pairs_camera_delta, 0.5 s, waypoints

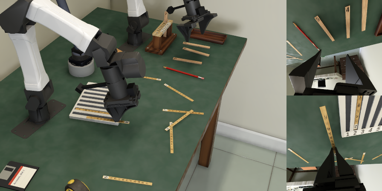R -84 70 1167, 27 80 54, 19 -59 78, 8. L 203 -238 1486, 32 88 36, 81 -45 37, 75. Camera 1626, 1 -79 -61

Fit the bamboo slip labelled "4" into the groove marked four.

R: position x=-25 y=-57 z=+89 rotation rx=+0.0 ry=+0.5 rz=+1.5 grip=-4
